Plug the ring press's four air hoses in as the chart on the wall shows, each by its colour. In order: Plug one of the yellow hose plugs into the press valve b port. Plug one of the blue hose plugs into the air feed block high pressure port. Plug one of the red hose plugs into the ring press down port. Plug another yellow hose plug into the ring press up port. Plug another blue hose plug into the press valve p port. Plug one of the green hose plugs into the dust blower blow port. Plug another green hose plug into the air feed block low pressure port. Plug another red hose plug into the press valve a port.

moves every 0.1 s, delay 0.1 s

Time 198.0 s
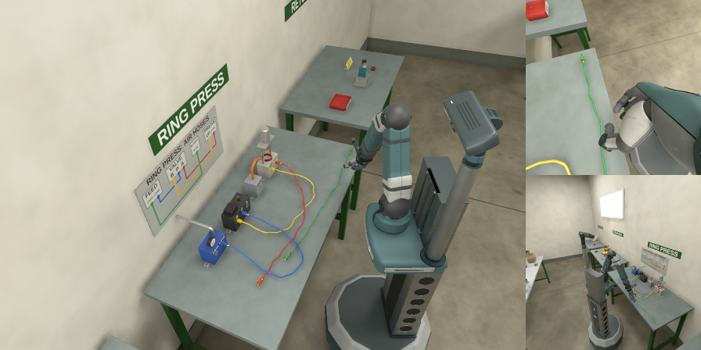C544 R590832602435573524575554538015t517526607i517568608m506543574e610704531

R458496487504482498500
R450495484504479498500
R446495481505477497500
R444496479505476497500
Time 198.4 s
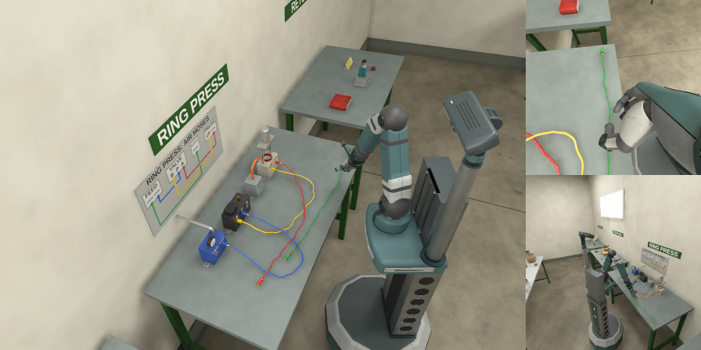C544 R576831597434574512566550556015t517526607i517568608m506543574e606703528

R444498476505476498500
R445500473505476498500
R448502468506476498500
R450504464506476499500
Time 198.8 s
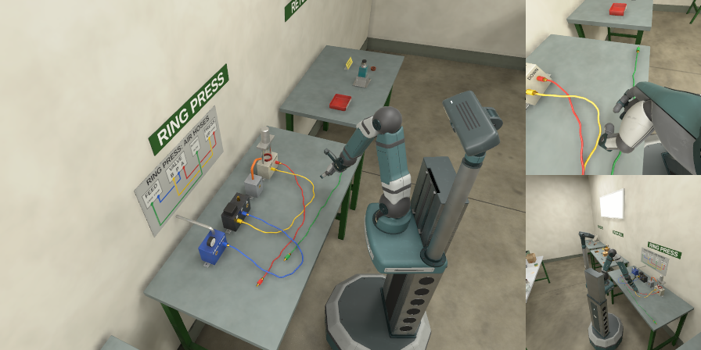C544 R555830587435576496545542579015t517526607i517568608m506543574e600703525

R452506461506477499500
R454508459506477499500
R457510457506477499500
R460512454506477499500
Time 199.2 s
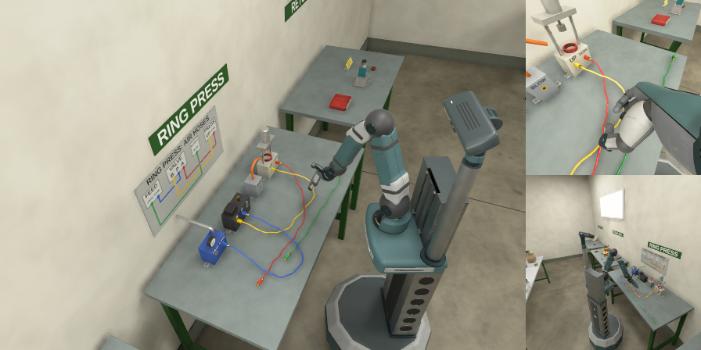C544 R537832571441578482516534593015t517526607i517568608m506543574e593704524

R463513451506477500500
R467515450506477500500
R471517449506477500500
R473519448506477501500
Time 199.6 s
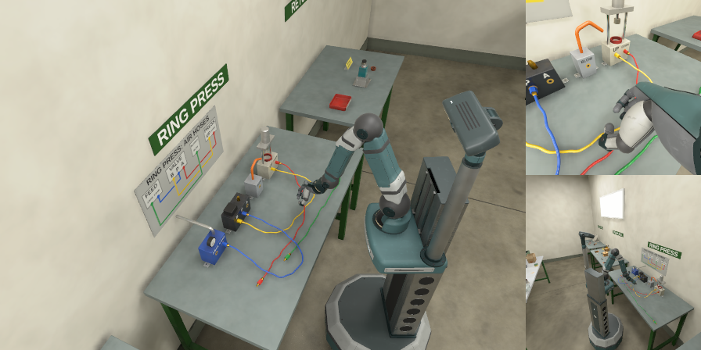C544 R524838552449581471486526596015t517526607i517568608m506543574e583707522

R476521447506478501500
R480522446506478501500
R483522447506479502500
R485522449506480502500
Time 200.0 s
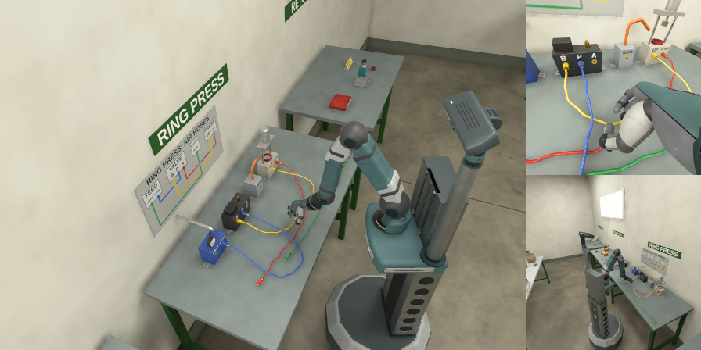C544 R516846531459584464456517588015t517526607i517568608m506543574e570713518

R488520456505483502500
R492515465504487502500
R495508480502493501500
R498503491
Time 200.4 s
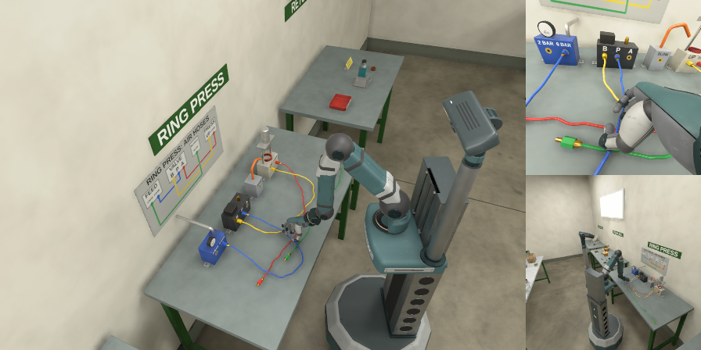C544 R512854514466586461436509576015t517526607i517568608m506543574e558720512

hold
R500500499500500500500
R500500499
hold
hold
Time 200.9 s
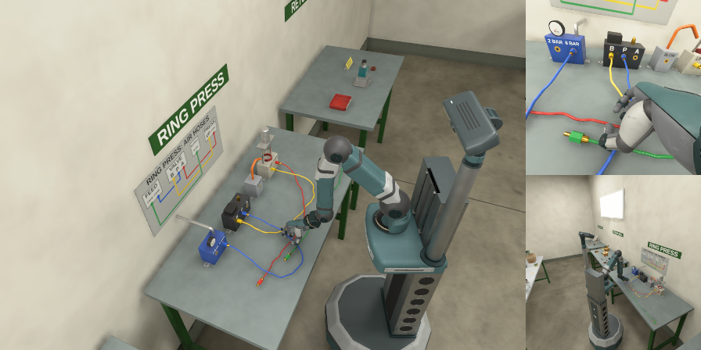C544 R512855511467586461434509574015t517526607i517568608m506543574e557721511

hold
R499504489500496499500
R497509477501492499500
R496512470501490499500
R496513470501491499500
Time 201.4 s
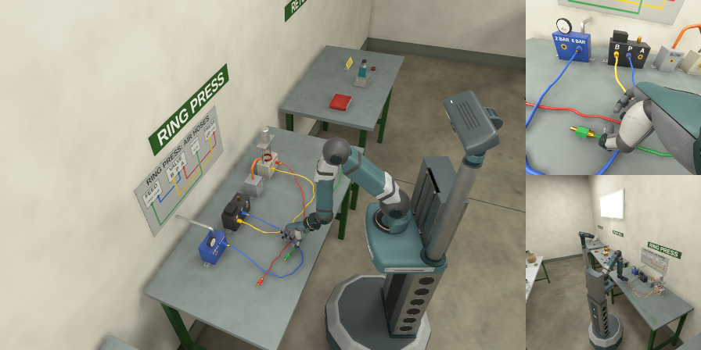C544 R511857507470586460430509571015t517526607i517568608m506543574e555722509

R498514478500493500500
R499514488500496500500
R498512494
R496509495500499500500
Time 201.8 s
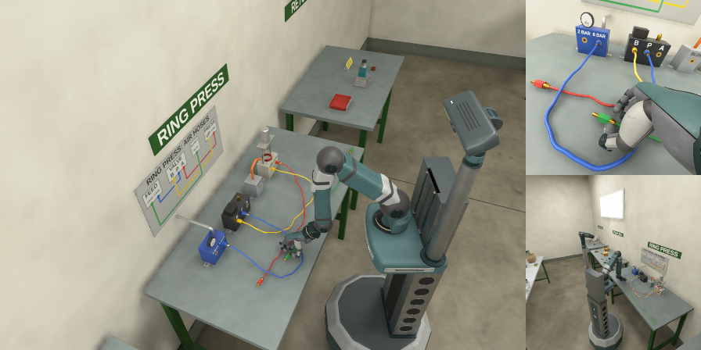C544 R511862498474587458424509564015t517526607i517568608m506543574e550728504

R495505494500498500500
R494503493
R495503493
R497504495500499499500
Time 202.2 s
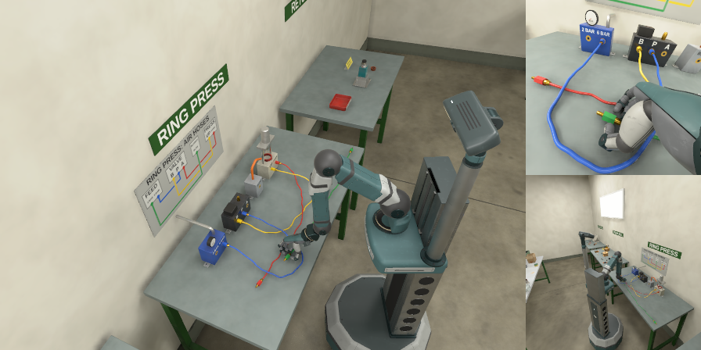C544 R509864497475587457422508562014t517526607i517568608m506543574e548730503

Rt500505500i500495501
hold
R499503496499500499500i500495500
Ri501494500
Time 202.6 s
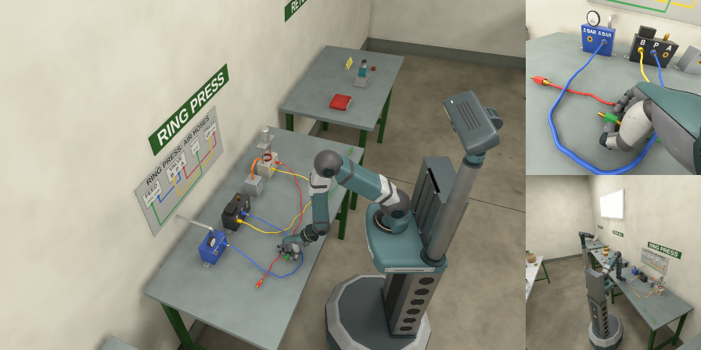C544 R509864496475587458422507562010t517529607i517566608m506543574e548730503

R500504495t500502500
Rt500498499i500499499
Rt500505497i501492496m500500499
Rt502515492i503484491m500500497
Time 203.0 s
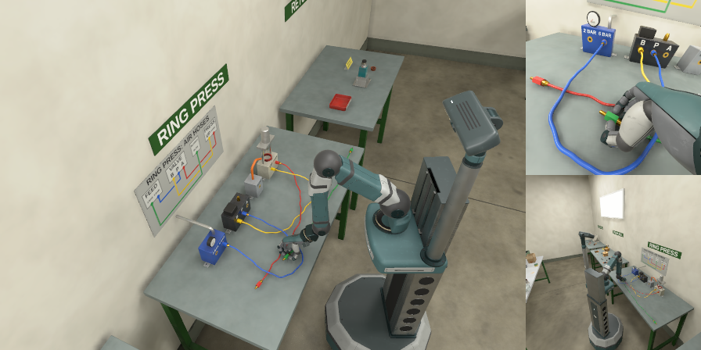C544 R508864496475587457422507562007t518531607i518563608m506543574e548730503

Rt503524486i505477485m500500497
Rt503525485i505477485m500500497
Rm500500497
Rt503524484i505476485m500500497
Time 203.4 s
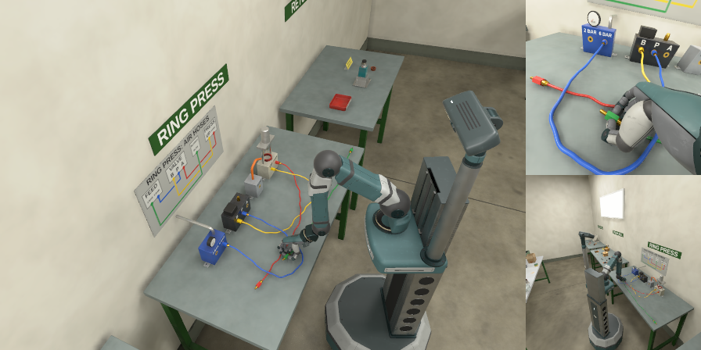C544 R508864496475587457422507562003t518534606i518560606m507543571e548730503

Rt503525483m500500497
Rt504525483m500500497
hold
Rt504525482i506475483m500500497
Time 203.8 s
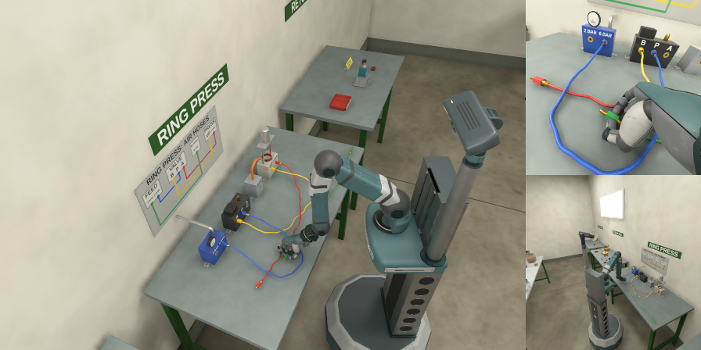C544 R508864496475587457422508562002t518535606i518561607m507544567e548730503

hold
hold
R506503503499502499500m500501499
R511500508499504499500
R508491506499503498500
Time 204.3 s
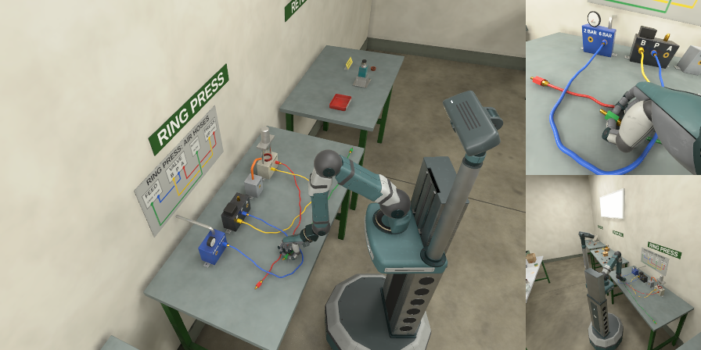C544 R509864496475587458422507562002t518535607i518560607m507544564e548730503

R499480498499500498500
R486467487499497498500i506475483m500501499
R477459479499495498500t503521485i505478486m500501498
R472455476498495498500t502518488i504482489m500501498
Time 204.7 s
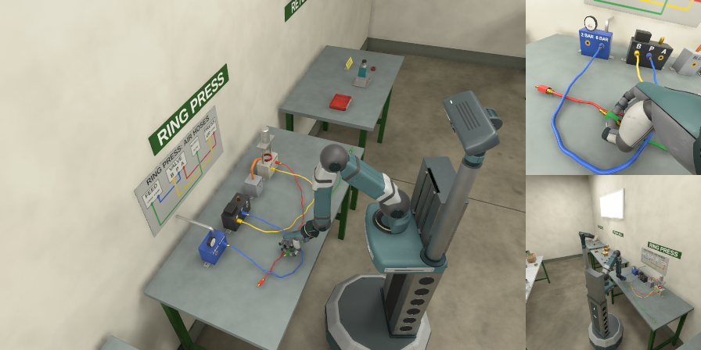C544 R509857496476587457422510562003t518535607i518560608m507545563e555722503

R473453477498496498500t502517489i504483490
R474452481498498499500t502520487i504481488
R474449485498499499500t503522485i505479486m500500501
R476448491498501499500t503524482i505477483
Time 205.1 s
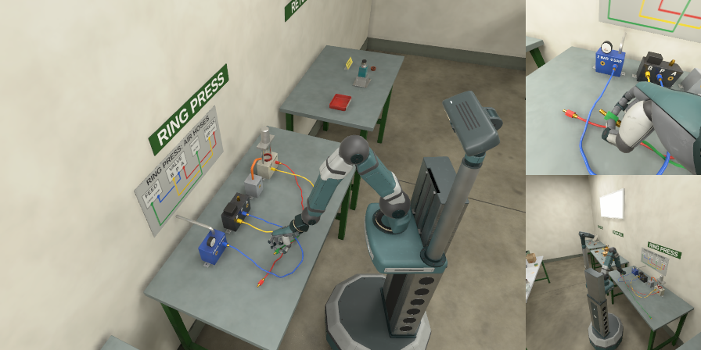C544 R498838487481587454419513558003t518534607i518560608m507546561e571710498

R477447496497502499500t504527480i506475481
R480447502497504500500
R482448508496506499500
R488452521495510498500
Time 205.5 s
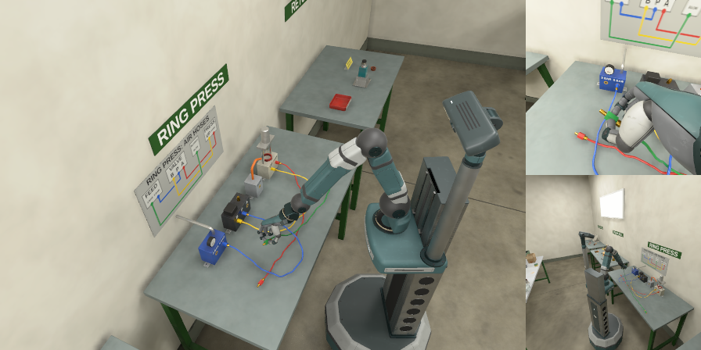C544 R489816484481585451421516560003t518534607i518560608m507546562e584704498

R495459534494514496500
R504471546494518495500
R510481553494519495500
R514489556494520495500
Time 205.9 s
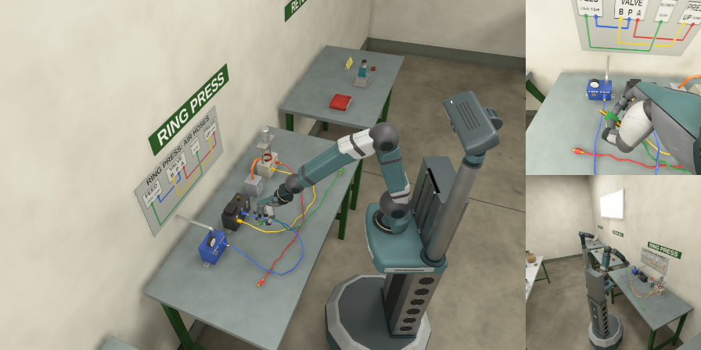C544 R486799496475582449435525572003t518534607i518560608m507546562e593701501

R515492558494521494500
R516495559494521494500
R517498559494521495500
R518505559494521495500
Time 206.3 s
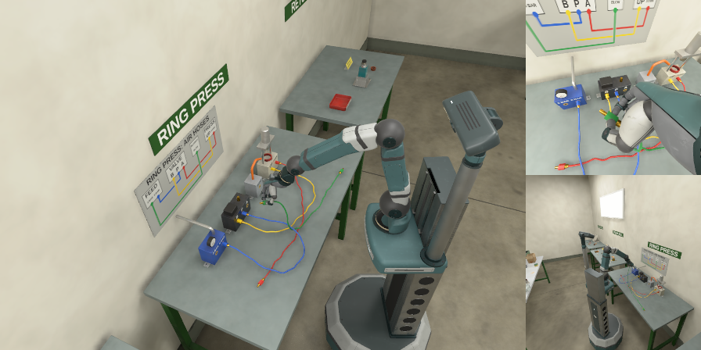C544 R490794519467580450461536585003t518534607i518560608m507546562e597700504

R518512558494521495500
R518521555494521496500
R518527553494520497500
R518532550495519497500
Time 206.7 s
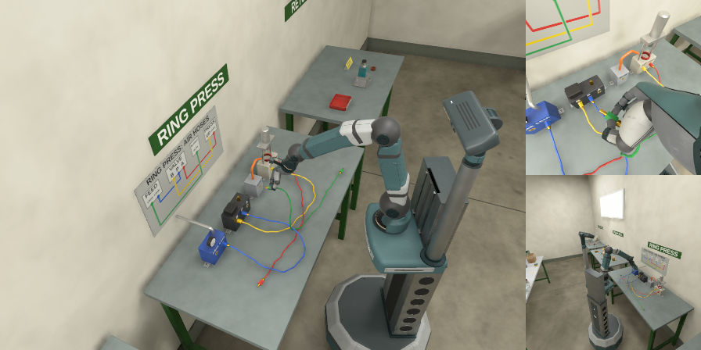C544 R496798541458579455490545588003t518534607i518560608m507546562e594701508

R518535549495519497500
R516538547495518498500
R513539545495516498500
R508542543496514499500
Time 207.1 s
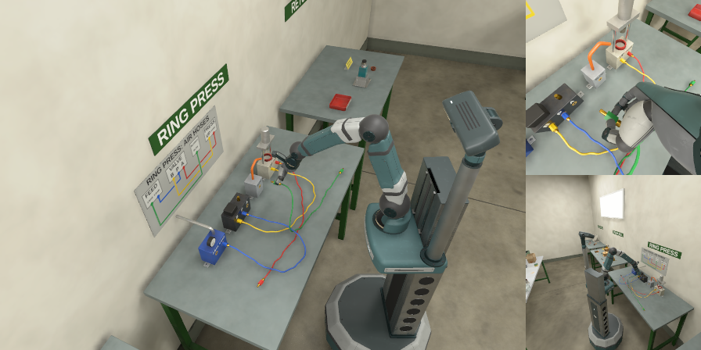C544 R501812560450577461515552584003t518534607i518560608m507546562e586705517

R502544539497512499500
R495547535498509500500
R490549531499506500500
R486549528499504500500
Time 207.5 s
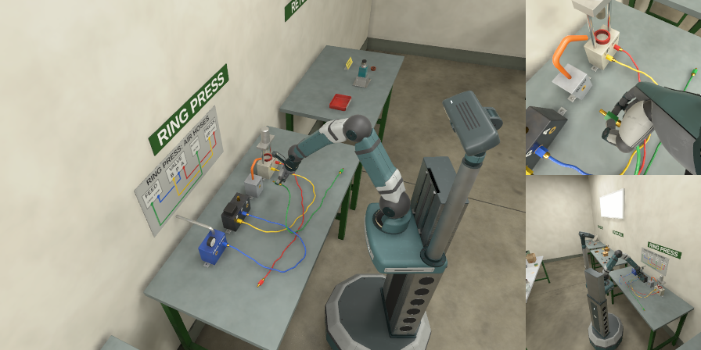C544 R501829576445576466530556577003t518534607i518560608m507546562e575714530

R484547524499503500500
R486540519500502501500
R489531514
R494516508
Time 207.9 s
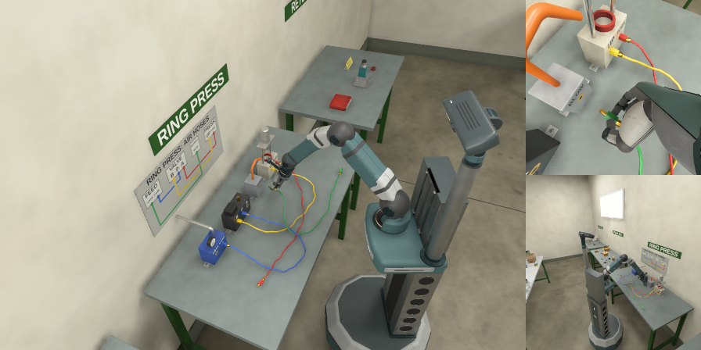C544 R494848586444576468534557575003t518534607i518560608m507546562e564728541

R498506504
Rt503523483i505477484
R501500500500501500500t502520486i504480487m500500499
Rt502516489i503484490m500500498
